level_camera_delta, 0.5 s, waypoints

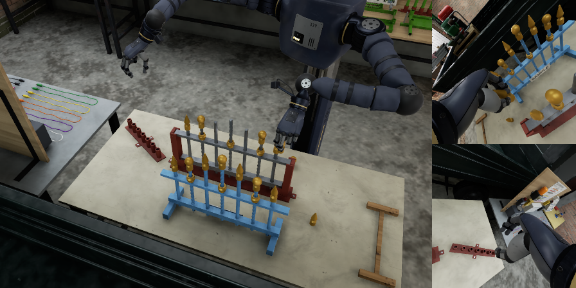R -324 828 1226, 0 100 0, -93 0 -38, 40, tips 15 19 124, 24 74 125, 6 74 125, -10 41 66, -22 40 59. L 219 910 896, -3 100 -5, 51 6 86, 9, tips 15 -36 124, 24 -57 125, 6 -62 126, -10 -43 56, -22 -42 51. Base. Camera 1252, -1 71 70, 100 1 0

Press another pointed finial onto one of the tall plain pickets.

R500500500500500500499t500500500i500500500m500500500r500500500l500500500 L410472573500512500491t500489496i499505499m500510495r500500500l500500500 B500500500
